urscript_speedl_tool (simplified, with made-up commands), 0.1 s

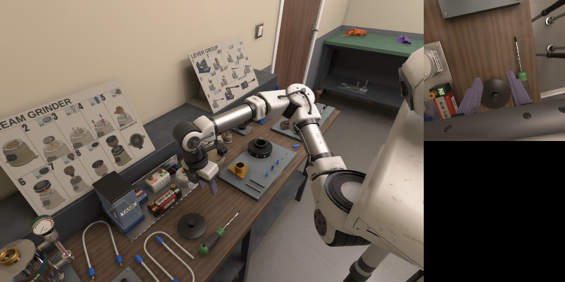R -26 580 508, 21 98 6, 76 -12 -64, 42. Base. Camera 697, -1 61 79, 100 2 0

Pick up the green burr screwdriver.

speedl(in_tool([-0.193, 0.120, 0.049, -0.09, 0.11, -0.01]), a=5)
rq_move(158)
set_base([0.000, 0.000, 0.00])
